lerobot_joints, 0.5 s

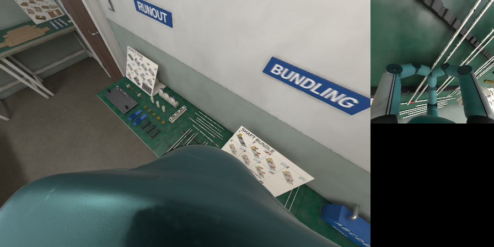R joints 23 -8 84 -16 -78 -83, 309 -67 795, 18 36 -91, 41 82 41, 4, tips 0 -14 137, 7 4 137, -8 4 137. Torso joints 838. Base. Camera 92 18 1714, 46 13 -88, 27 -96 0
{"j1.pos": 23.4, "j2.pos": -7.7, "j3.pos": 84.3, "j4.pos": -16.3, "j5.pos": -77.9, "j6.pos": -82.9, "grip.pos": 3, "thumb_x.pos": 0.0, "thumb_y.pos": -14.1, "thumb_z.pos": 137.0, "index_x.pos": 6.9, "index_y.pos": 4.0, "index_z.pos": 137.4, "middle_x.pos": -7.6, "middle_y.pos": 4.4, "middle_z.pos": 137.1, "t1.pos": 838.1, "forward.pos": 0.0, "left.pos": 0.0, "turn_left.pos": 0.0}

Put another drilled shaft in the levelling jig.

{"j1.pos": 23.3, "j2.pos": -8.4, "j3.pos": 87.4, "j4.pos": -16.2, "j5.pos": -80.3, "j6.pos": -83.5, "grip.pos": 0, "thumb_x.pos": 0.0, "thumb_y.pos": -10.0, "thumb_z.pos": 134.5, "index_x.pos": 1.8, "index_y.pos": 0.9, "index_z.pos": 132.9, "middle_x.pos": -3.3, "middle_y.pos": 2.2, "middle_z.pos": 133.1, "t1.pos": 838.0, "forward.pos": 0.2, "left.pos": 0.0, "turn_left.pos": 0.0}
